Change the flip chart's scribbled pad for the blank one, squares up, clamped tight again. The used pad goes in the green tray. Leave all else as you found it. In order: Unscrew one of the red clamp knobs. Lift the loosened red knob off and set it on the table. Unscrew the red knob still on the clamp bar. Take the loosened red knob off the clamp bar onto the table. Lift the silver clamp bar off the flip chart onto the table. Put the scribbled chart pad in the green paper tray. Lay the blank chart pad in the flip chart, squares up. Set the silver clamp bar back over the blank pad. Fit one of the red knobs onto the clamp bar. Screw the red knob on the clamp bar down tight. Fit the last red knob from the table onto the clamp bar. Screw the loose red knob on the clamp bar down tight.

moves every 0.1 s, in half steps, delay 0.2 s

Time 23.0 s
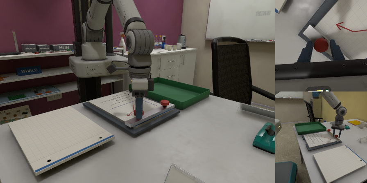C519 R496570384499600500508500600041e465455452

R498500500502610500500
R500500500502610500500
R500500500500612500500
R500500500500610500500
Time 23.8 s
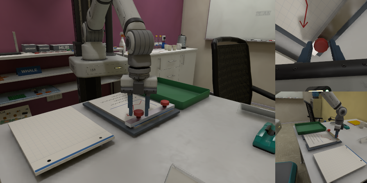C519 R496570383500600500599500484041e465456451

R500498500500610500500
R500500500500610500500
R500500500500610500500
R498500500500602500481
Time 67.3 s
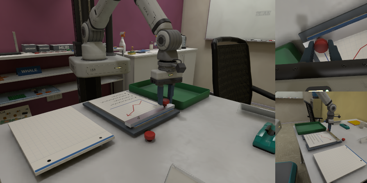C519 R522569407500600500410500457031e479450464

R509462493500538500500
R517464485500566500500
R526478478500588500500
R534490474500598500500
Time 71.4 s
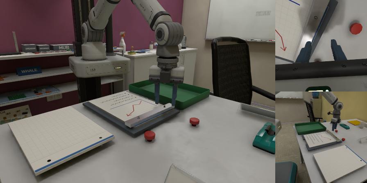C519 R517564394501600500593499464045e475453459

R482500505500532500500
hold
R502498500
hold
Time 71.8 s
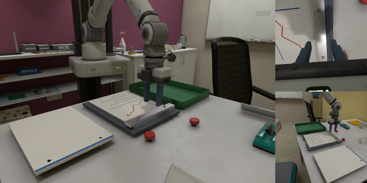C519 R508564395500600500568500427045e471449459

R500508500
R502524498
R502536498
R500538500
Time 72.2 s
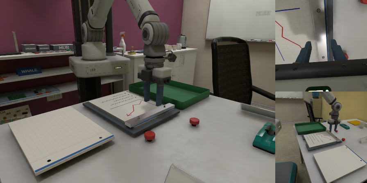C519 R509565396500600500568500427045e471449459

R500532500
R500526500
R500520500
R500512500
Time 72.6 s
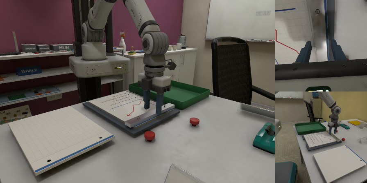C519 R509572395500600500568500427045e472453457

hold
hold
R500500502500500500472
hold
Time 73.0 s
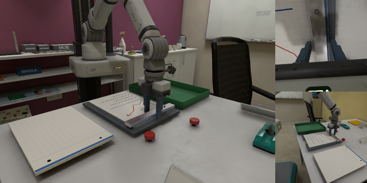C519 R509575395500600500568500427045e473455456

R500500500
hold
hold
hold
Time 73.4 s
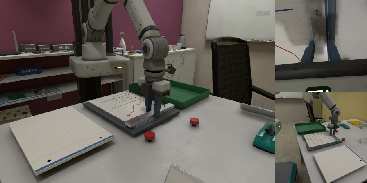C519 R509575395500600500568500427028e473455456

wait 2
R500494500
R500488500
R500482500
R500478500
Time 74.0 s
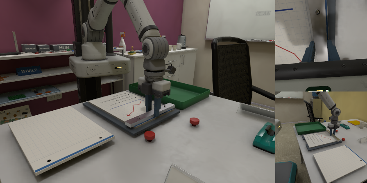C519 R509575395500600500568500427027e473455456

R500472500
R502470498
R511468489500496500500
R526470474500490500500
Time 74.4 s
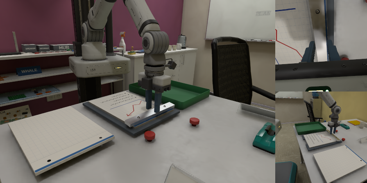C519 R509570395500600499568500427028e472452457

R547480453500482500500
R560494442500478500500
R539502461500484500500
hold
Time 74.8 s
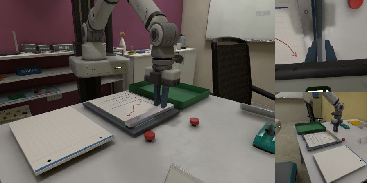C519 R517565388500600499575500434017e474455456

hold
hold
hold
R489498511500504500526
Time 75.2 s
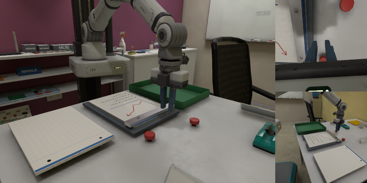C519 R520565385500600499578500438017e476461454

R476498524500508500500
R470498530500510500500
R468500532500510500500
R468502532500510500500
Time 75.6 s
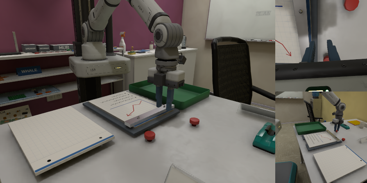C519 R517565388500600499576500435032e475458455

R470504530502510500500
R478514523502510500500
R487528513500508500500
R494534506500506500500
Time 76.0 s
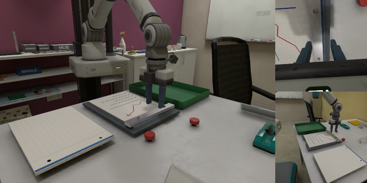C519 R510566394500600500571500429043e472451458

R498532502
R500526500
R500522500
R500514500
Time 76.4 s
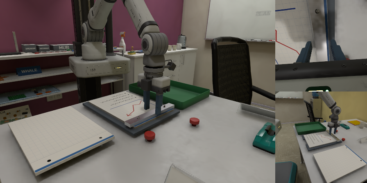C519 R509573395500600500568500427043e472453457

R500508500
hold
hold
R500500502500500500474
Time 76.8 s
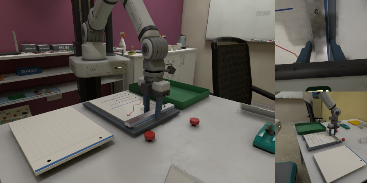C519 R509576395500600500568500427043e473455456

hold
hold
hold
hold
hold
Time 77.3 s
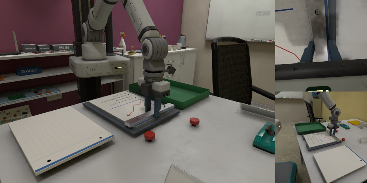C519 R509576396500600500568500427028e473455456

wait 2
R500494500
R500488500
R500482500
R500476500
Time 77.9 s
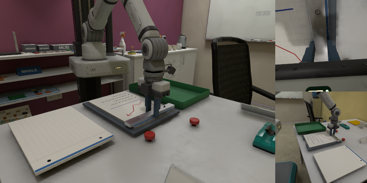C519 R509575395500600500568500427027e473455456

R500472500
R502470498500498500500
R513468489500494500500
R528468472500490500500
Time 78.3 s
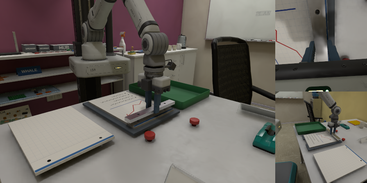C519 R509571395500600500568500427027e472452457

R548478451500482500500
R565496434500476500500
R565524434500472500500
R552548447498474500500
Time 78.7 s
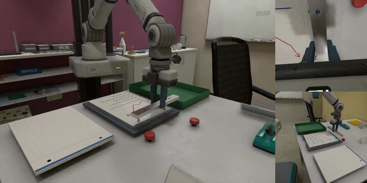C519 R515565390500600500574500433027e474456456

R528560472498484498500
R509560491
R500546498
R500528500
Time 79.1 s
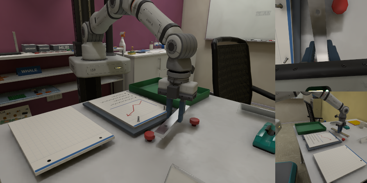C519 R526574379500600501584501446027e480476450

R500516500
R500508500
hold
R500500502
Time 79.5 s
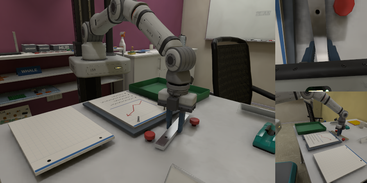C519 R526582379500600500584500446027e481481449

hold
hold
R500498500500500500517
hold
hold
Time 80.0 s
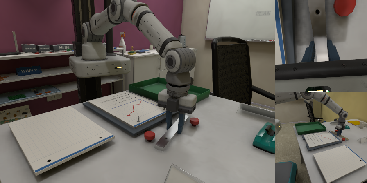C519 R526582379500600500584500446027e481481449

hold
hold
hold
R498496500
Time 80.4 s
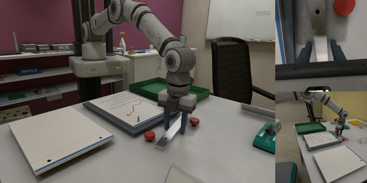C519 R526582379500600500584500446044e481481449

R500472500498500500500
R500444502496500498500
R496416504496500498500
R487408507494502496526
R473424514485506491500
